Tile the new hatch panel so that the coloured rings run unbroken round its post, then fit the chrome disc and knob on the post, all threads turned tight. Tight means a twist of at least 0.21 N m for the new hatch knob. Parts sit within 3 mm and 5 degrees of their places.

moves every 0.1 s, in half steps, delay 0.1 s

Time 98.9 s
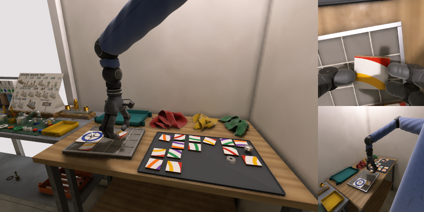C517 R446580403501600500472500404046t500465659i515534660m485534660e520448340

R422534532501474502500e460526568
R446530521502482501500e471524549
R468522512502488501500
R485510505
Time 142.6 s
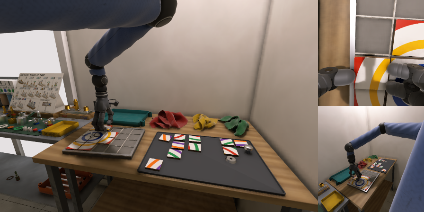C517 R423589440500600500487500401046t500465659i515533660m485534660e496461372

R498502501
hold
hold
hold
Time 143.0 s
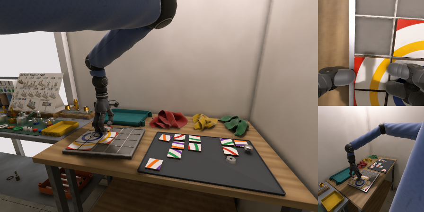C517 R423590440500600500487500401046t500465659i515533660m485534660e496461372

Rt500503499i500498500m500498500
Rt500501500i500499500m500499500
R498496499t500499501i500502501m500502501
R498494499
R496492499
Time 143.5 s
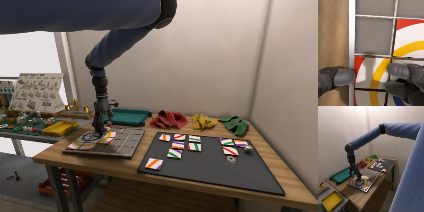C517 R423590440500600500487500401047t500464660i515534661m485535661e496461372

R496492499t500499501i500502502m500501502
R499480498t500499501
R504462499t500499501
R516450497
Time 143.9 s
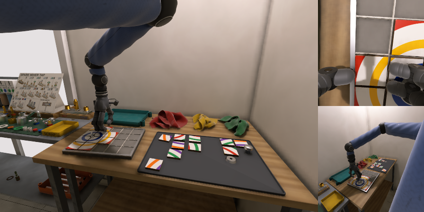C517 R423586440500600501487500401050t500464661i515537663m485536662e497458371

R533452492t500499500
R559462486500502500500t500499500e536474460
R587476484e546482451
R609484482499502498500e559490438
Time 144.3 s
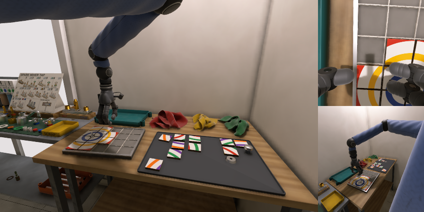C517 R436578437500600501486501401051t500463661i515537663m485536662e504452362

R622494476498504501500e561498433
R628498474500504500500
R628498476
R628496476499502498500
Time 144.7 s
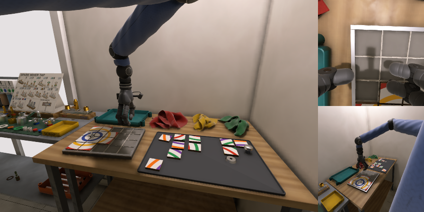C517 R463577432500600501484501401051t500463661i515537663m485536662e518452346

R628496476499504498500e545500434
R627498476e540500438
R627498476499502498500e538502438
R628506474499504498500e535510443
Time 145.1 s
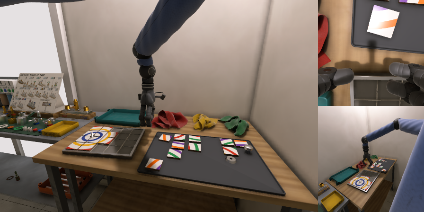C517 R492577427500600500482500402051t500463661i515537663m485536662e527451331

R627518476e531518451
R615530480499502498500e526526463
R599540481499502498500e520530475
R569538485
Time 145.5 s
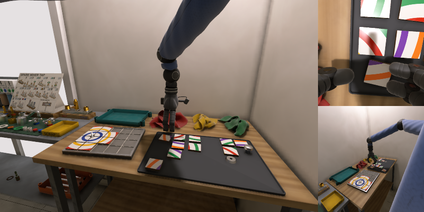C517 R517584422499600500480500402051t500463661i515537663m485536662e533455323

R543532491501502498500
R520516496
R506504498
R499498498
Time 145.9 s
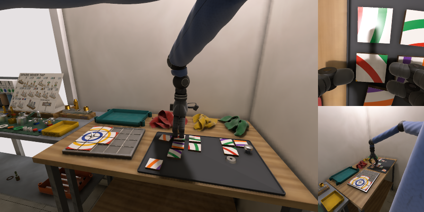C517 R523589421500600500480500402051t500463661i515537663m485536662e534458321

hold
hold
R498506501
R498516501
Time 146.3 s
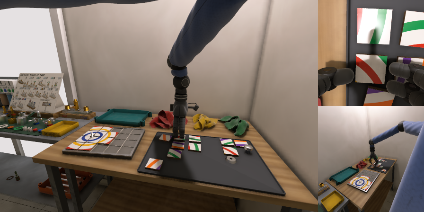C517 R524590421500600500480501402051t500463661i515537663m485536662e534459321

R498518499
R496514499
R496508499
R498504501
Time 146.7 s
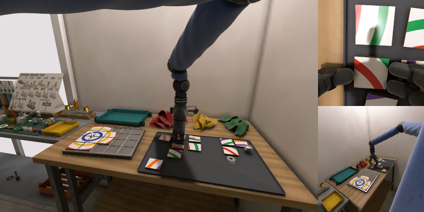C517 R523593421500600500480500402051t500463661i515537663m485536662e534461322

R498500501
hold
hold
R498498499
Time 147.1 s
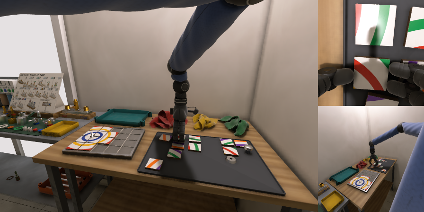C517 R523594421500600500480500402051t500463661i515537663m485536662e534461322

Rt500505498i500495498m500496498
hold
Ri500495498m500496498
Rt500499500i500501500m500501500
Rt500502499i500499500m500500501
Rt500502500
Rt500503499m500499499
